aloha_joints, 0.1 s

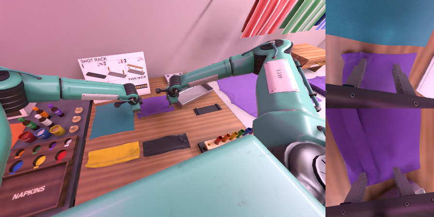R joints 100 46 -124 108 -108 53 -17, 601 -248 856, 28 4 -96, 96 -9 27, 50. L joints 98 9 -122 90 -100 52 -8, 625 -35 855, 29 -10 -95, 95 -8 30, 50. Torso joints 633. Base. Camera 127 -28 1419, 60 -22 -77, -35 -94 0
[1.713, 0.155, -2.125, 1.572, -1.752, 0.901, -0.136, 0.46, 1.747, 0.805, -2.172, 1.877, -1.879, 0.920, -0.295, 0.46, 0.633, 0.000, 0.000, 0.000]

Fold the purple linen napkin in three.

[1.703, 0.149, -2.105, 1.514, -1.673, 0.921, -0.225, 0.46, 1.756, 0.781, -2.171, 1.814, -1.773, 0.921, -0.381, 0.46, 0.631, 0.000, 0.000, 0.000]
